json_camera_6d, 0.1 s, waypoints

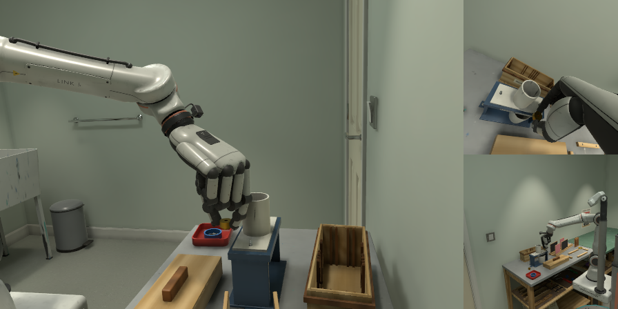R -14 126 717, 6 98 20, 85 6 -53, 8, tips 21 46 176, 22 87 178, 10 63 89, -14 60 80, -31 59 72. Camera 1245, -6 -98 -19
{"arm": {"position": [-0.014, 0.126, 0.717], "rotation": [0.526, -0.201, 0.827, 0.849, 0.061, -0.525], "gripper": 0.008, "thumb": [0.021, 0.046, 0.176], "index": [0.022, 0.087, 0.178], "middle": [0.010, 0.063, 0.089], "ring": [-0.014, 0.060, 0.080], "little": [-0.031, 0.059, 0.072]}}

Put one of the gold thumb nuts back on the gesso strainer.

{"arm": {"position": [0.022, 0.127, 0.690], "rotation": [0.489, -0.202, 0.849, 0.870, 0.040, -0.492], "gripper": 0.000, "thumb": [0.022, 0.057, 0.173], "index": [0.024, 0.077, 0.175], "middle": [0.009, 0.063, 0.090], "ring": [-0.015, 0.060, 0.079], "little": [-0.030, 0.059, 0.073]}}
